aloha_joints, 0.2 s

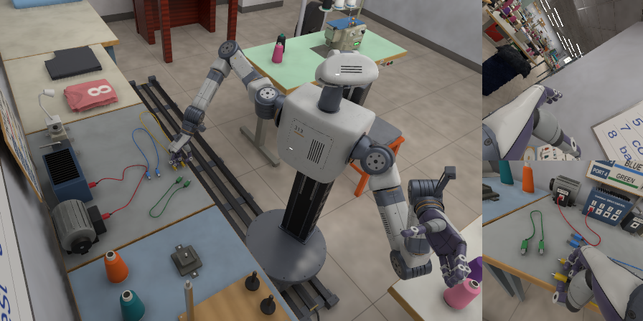R joints 76 119 -112 127 66 -16 42, 318 -453 804, 13 34 -93, 95 -31 2, 12, tips 17 27 106, 18 65 107, 7 44 74, -10 40 66, -21 39 59. L joints 30 44 30 143 23 -89 114, 446 435 1268, 96 -23 13, -24 -97 1, 96, tips 15 12 123, 21 -106 124, 4 -106 125, -13 -107 122, -28 -104 102. Torso joints 619. Base. Camera 984 301 1851, -58 -39 -71, -62 78 8
[0.531, 0.764, 0.524, 2.487, 0.406, -1.554, 1.988, 1.00, 0.015, 0.012, 0.123, 0.021, -0.106, 0.124, 0.004, -0.106, 0.125, -0.013, -0.107, 0.122, -0.028, -0.104, 0.102, 1.332, 2.085, -1.960, 2.208, 1.153, -0.284, 0.732, 0.13, 0.017, 0.027, 0.106, 0.018, 0.065, 0.107, 0.007, 0.044, 0.074, -0.010, 0.040, 0.066, -0.021, 0.039, 0.059, 0.619, 0.000, 0.000, 0.000]

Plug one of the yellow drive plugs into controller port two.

[0.538, 0.768, 0.512, 2.486, 0.400, -1.556, 1.992, 1.00, 0.015, 0.012, 0.123, 0.021, -0.106, 0.124, 0.004, -0.106, 0.125, -0.013, -0.107, 0.122, -0.028, -0.104, 0.102, 1.329, 2.072, -1.970, 2.198, 1.154, -0.289, 0.735, 0.06, 0.017, 0.032, 0.106, 0.018, 0.062, 0.108, 0.007, 0.044, 0.074, -0.010, 0.041, 0.066, -0.021, 0.039, 0.059, 0.618, 0.000, 0.000, 0.000]
